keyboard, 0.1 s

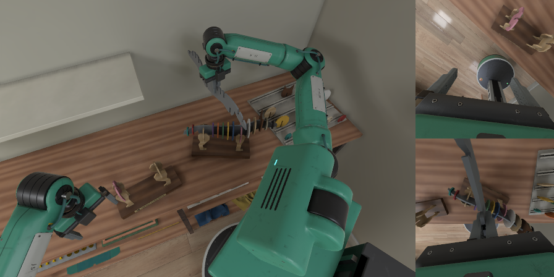R 8 622 652, 1 100 -1, 85 -1 52, 6. L -336 614 148, 1 100 0, 62 0 78, 110. Base. Camera 994, -3 83 55, 100 4 0

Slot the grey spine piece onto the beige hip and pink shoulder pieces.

R> a16 r7 s16 q4 x6
